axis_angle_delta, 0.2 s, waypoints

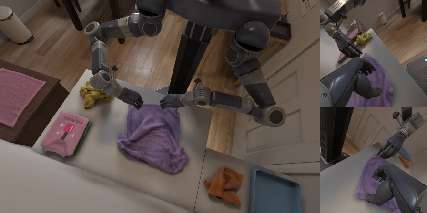R 357 -191 864, 0 2 -100, -27 96 2, 51, tips 15 13 124, 21 80 125, 4 80 125, -13 81 121, -27 83 109. L 290 10 863, 0 -2 -100, -10 99 -2, 52, tips 15 -14 124, 21 -80 126, 4 -80 125, -13 -81 122, -28 -83 109. Base. Camera 657 34 1615, -41 -9 -91, -37 92 7

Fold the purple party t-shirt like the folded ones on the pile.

right position: -0.4 0.0 -3.0; rotation: -0.28 -0.60 0.75 0.3; gripper: 5.2; thumb: 0.0 0.1 0.0; index: 0.0 -0.1 0.0; middle: 0.0 -0.1 0.0; ring: 0.0 0.0 0.0
left position: -0.2 0.2 -3.0; rotation: 0.37 0.08 -0.93 0.4; gripper: 5.1; thumb: 0.0 -0.1 0.0; index: 0.0 0.0 0.0; middle: 0.0 0.0 0.0; ring: 0.0 0.0 0.0; little: 0.0 0.0 0.0
base: 0.0 0.0 0.0
